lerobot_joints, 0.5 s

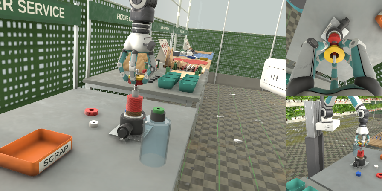R joints 38 29 106 0 44 1, 470 -318 197, 0 0 -100, 78 -63 0, 49, tips 0 -32 146, 31 -10 147, 19 27 146, -19 27 147, -31 -10 146. Torso joints 716. Base. Camera 545 454 353, -13 -96 -27, -99 11 9
{"j1.pos": 37.8, "j2.pos": 29.4, "j3.pos": 106.3, "j4.pos": -0.1, "j5.pos": 44.3, "j6.pos": 1.1, "grip.pos": 31, "thumb_x.pos": 0.0, "thumb_y.pos": -31.9, "thumb_z.pos": 146.1, "index_x.pos": 31.3, "index_y.pos": -10.4, "index_z.pos": 146.7, "middle_x.pos": 19.1, "middle_y.pos": 26.6, "middle_z.pos": 146.1, "ring_x.pos": -18.7, "ring_y.pos": 26.8, "ring_z.pos": 146.7, "little_x.pos": -31.0, "little_y.pos": -10.2, "little_z.pos": 146.0, "t1.pos": 715.9, "forward.pos": 0.0, "left.pos": 0.0, "turn_left.pos": 0.0}

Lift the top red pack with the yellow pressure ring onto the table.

{"j1.pos": 39.1, "j2.pos": 22.8, "j3.pos": 104.3, "j4.pos": -0.1, "j5.pos": 52.9, "j6.pos": -1.1, "grip.pos": 22, "thumb_x.pos": 0.0, "thumb_y.pos": -19.5, "thumb_z.pos": 140.8, "index_x.pos": 12.2, "index_y.pos": -3.6, "index_z.pos": 138.3, "middle_x.pos": 8.7, "middle_y.pos": 11.4, "middle_z.pos": 138.7, "ring_x.pos": -6.7, "ring_y.pos": 10.3, "ring_z.pos": 138.2, "little_x.pos": -13.5, "little_y.pos": -3.8, "little_z.pos": 137.9, "t1.pos": 715.8, "forward.pos": -0.1, "left.pos": 0.0, "turn_left.pos": 0.0}
